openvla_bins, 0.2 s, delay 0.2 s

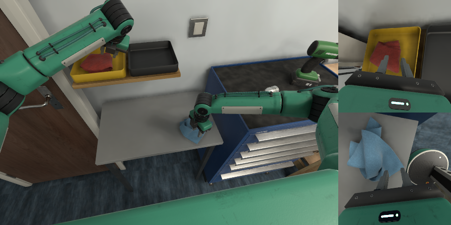R 142 96 779, 1 63 78, 48 68 -55, 35. L -246 -243 627, -47 15 87, 88 15 45, 36. Base. Camera 1519, 0 -62 -78

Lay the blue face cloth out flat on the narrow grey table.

128 132 132 128 128 128 81 130 143 97 157 149 119 83 128 128 128
